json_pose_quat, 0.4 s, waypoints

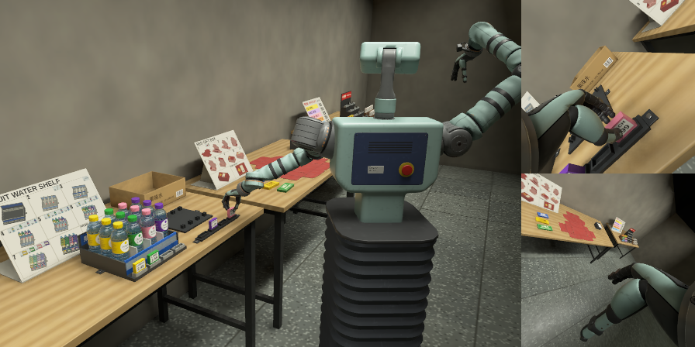R 382 -411 611, 0 0 -100, 100 0 0, 81, tips 13 -10 103, 18 89 104, 3 90 105. L 398 520 46, 8 15 -98, -49 -86 -17, 20, tips 13 -23 105, 18 -57 106, 4 -56 105. Base. Camera -1354 420 759, 95 -2 -30, -2 -100 0
{"right": {"position": [0.382, -0.411, 0.611], "rotation": [0.000, -0.707, -0.708, -0.002], "gripper": 0.081, "thumb": [0.013, -0.010, 0.103], "index": [0.018, 0.089, 0.104], "middle": [0.003, 0.090, 0.105]}, "left": {"position": [0.398, 0.520, 0.046], "rotation": [0.085, -0.963, 0.255, -0.021], "gripper": 0.020, "thumb": [0.013, -0.023, 0.105], "index": [0.018, -0.057, 0.106], "middle": [0.004, -0.056, 0.105]}, "base": [0.000, 0.000, 0.000]}

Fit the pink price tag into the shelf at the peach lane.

{"right": {"position": [0.382, -0.410, 0.611], "rotation": [0.001, -0.707, -0.707, 0.000]}, "left": {"position": [0.398, 0.520, 0.038], "gripper": 0.000, "thumb": [0.013, -0.031, 0.105], "index": [0.018, -0.049, 0.106], "middle": [0.004, -0.048, 0.105]}}
